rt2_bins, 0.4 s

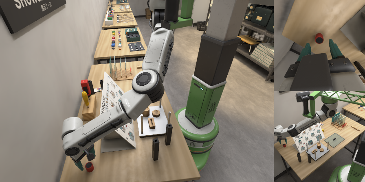R 848 184 78, 0 0 -100, -86 -50 0, 64. Base. Camera 785 649 768, -33 -73 -60, -90 44 -4

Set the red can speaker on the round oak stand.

0 128 128 117 128 128 128 81 128 128 128
